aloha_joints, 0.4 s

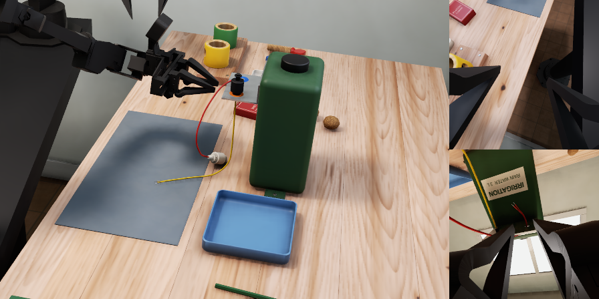R joints 53 29 95 -98 68 123, 523 -161 158, 96 -25 -10, 25 97 -1, 28. L joints 19 -8 120 39 56 83, 362 255 141, 11 -59 -80, -98 6 -17, 66. Camera 474 -1377 743, 6 85 -52, 100 -2 8
[0.328, -0.141, 2.086, 0.684, 0.971, 1.450, 1.00, 0.932, 0.504, 1.650, -1.706, 1.193, 2.149, 0.42]

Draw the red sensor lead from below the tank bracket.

[0.328, -0.141, 2.086, 0.684, 0.971, 1.450, 1.00, 0.866, 0.542, 1.590, -1.732, 1.140, 2.141, 0.30]
